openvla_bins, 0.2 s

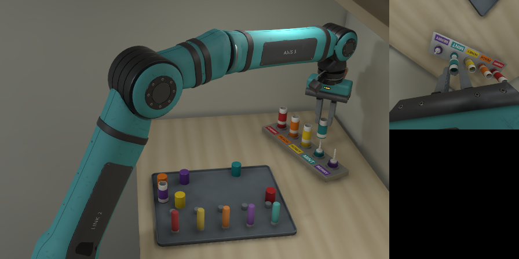R 355 -27 1395, 0 86 51, -89 -23 39, 21. Camera 823, 0 -86 -51

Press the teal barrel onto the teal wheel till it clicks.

128 128 128 128 128 128 38
